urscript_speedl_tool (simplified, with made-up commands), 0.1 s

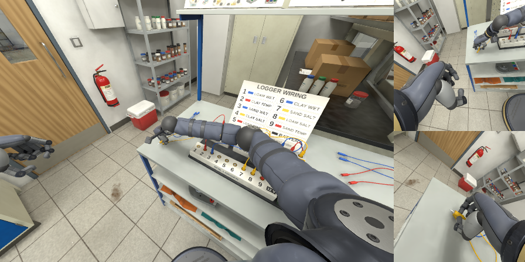R -186 531 499, 4 99 11, -71 -5 70, 0, tips 17 36 105, 19 56 107, 7 45 63, -10 42 57, -22 42 51. L -446 326 218, 34 94 -4, -14 1 -99, 14, tips 17 -27 107, 17 -68 108, 6 -43 74, -10 -41 66, -21 -39 60. Base. Head -22 42. Camera 570, 0 67 74, 100 0 0

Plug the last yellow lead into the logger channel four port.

right: speedl(in_tool([-0.008, -0.006, -0.002, -0.04, -0.12, -0.03]), a=5)
right: rq_move(255)
right: set_thumb([0.000, 0.000, 0.000])
right: set_index([0.000, 0.000, 0.000])
right: set_middle([0.000, 0.000, 0.000])
right: set_ring([0.000, 0.000, 0.000])
right: set_little([0.000, 0.000, 0.000])
left: speedl(in_tool([0.000, 0.000, 0.000, 0.00, 0.00, 0.00]), a=5)
left: rq_move(218)
left: set_thumb([0.000, 0.000, 0.000])
left: set_index([0.000, 0.000, 0.000])
left: set_middle([0.000, 0.000, 0.000])
left: set_ring([0.000, 0.000, 0.000])
left: set_little([0.000, 0.000, 0.000])
set_base([0.000, 0.000, 0.00])
set_head([0.00, 0.00])
